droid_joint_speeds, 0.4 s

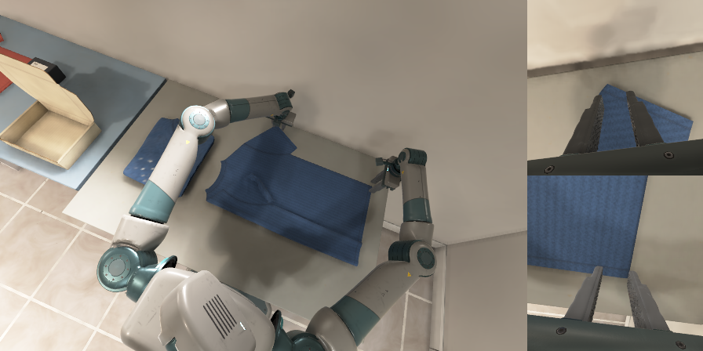R joints 85 36 -77 55 -99 95 -76, 769 -397 50, 0 0 -100, 100 7 0, 38. L joints 99 12 -113 55 -86 63 -132, 860 115 50, 34 2 -94, 6 -100 0, 35. Torso joints 575. Base. Camera 155 -26 983, 42 9 -90, 42 -90 10

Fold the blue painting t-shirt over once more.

[-0.07, 0.00, -0.01, 0.00, -0.02, -0.08, 0.00, 0.70, -0.10, -0.05, 0.00, -0.15, -0.01, -0.05, -0.07, 0.73, 0.000, 0.000, 0.000, 0.000]
